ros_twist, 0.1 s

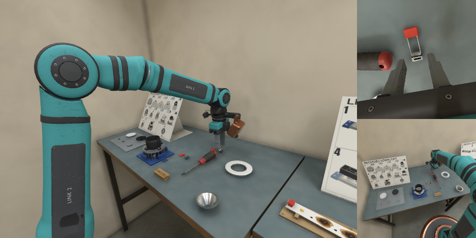R 717 34 43, 0 0 -100, 96 27 0, 36. Camera 175 -485 399, 51 81 -28, 83 -55 -11

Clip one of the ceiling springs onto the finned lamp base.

twist: {linear: {x: 0.003, y: 0.000, z: -0.063}, angular: {x: 0.00, y: 0.00, z: 0.00}}
gripper: {position: 0.036}
